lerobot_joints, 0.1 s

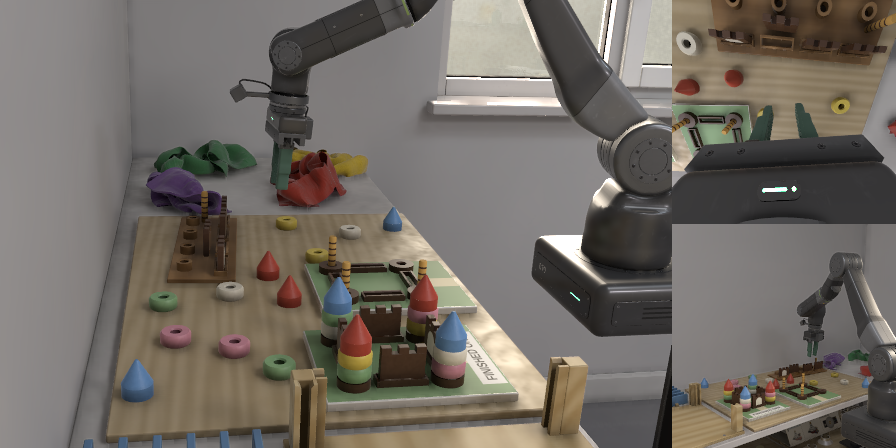R joints 13 46 70 2 59 -20, 630 -191 969, 9 1 -100, 10 -99 0, 32. Torso joints 483. Base. Camera 796 1190 1339, -18 -93 -31, -98 18 4
{"j1.pos": 12.9, "j2.pos": 46.3, "j3.pos": 69.5, "j4.pos": 1.9, "j5.pos": 59.3, "j6.pos": -19.5, "grip.pos": 29, "t1.pos": 482.7, "forward.pos": 0.0, "left.pos": 0.0, "turn_left.pos": 0.0}

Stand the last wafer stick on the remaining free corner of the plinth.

{"j1.pos": 16.1, "j2.pos": 51.7, "j3.pos": 59.9, "j4.pos": 2.0, "j5.pos": 62.5, "j6.pos": -20.7, "grip.pos": 29, "t1.pos": 482.7, "forward.pos": 0.0, "left.pos": 0.0, "turn_left.pos": 0.0}
